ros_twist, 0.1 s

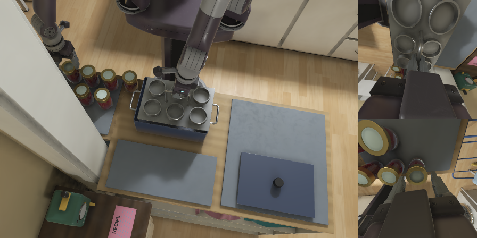R 313 -411 118, 0 0 -100, 10 -99 0, 69. L 401 46 207, 0 -16 -99, 100 0 0, 9. Base. Camera 869 96 1080, -39 -3 -92, -18 98 4

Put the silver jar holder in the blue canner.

right_twist: {linear: {x: 0.000, y: 0.000, z: 0.000}, angular: {x: 0.01, y: -0.02, z: 2.21}}
right_gripper: {position: 0.039}
left_twist: {linear: {x: 0.000, y: 0.000, z: 0.000}, angular: {x: 0.00, y: 0.00, z: 0.00}}
left_gripper: {position: 0.000}
cmd_vel: {linear: {x: 0.000, y: 0.000}, angular: {z: 0.00}}
